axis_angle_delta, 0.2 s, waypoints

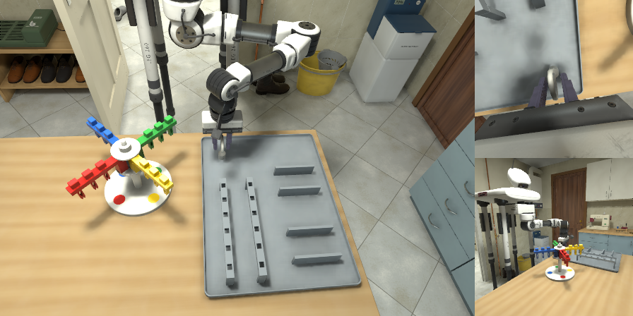R 546 88 64, 1 0 -100, -1 -100 0, 28. Base. Camera 1158 36 761, -62 11 -78, 10 99 5

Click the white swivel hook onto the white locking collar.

position: 0.0 0.0 -1.7; rotation: 0.41 -0.72 0.56 0.2
base: 0.0 0.0 0.0
